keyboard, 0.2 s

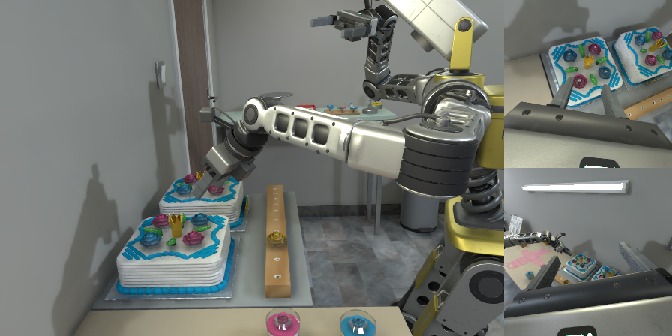R 206 -16 1121, -84 9 -53, -54 -27 80, 110. L -101 281 758, -56 74 37, 56 0 83, 52. Base. Camera 1344, -2 31 95, 100 5 0

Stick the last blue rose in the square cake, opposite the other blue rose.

L> d1 r2 s2
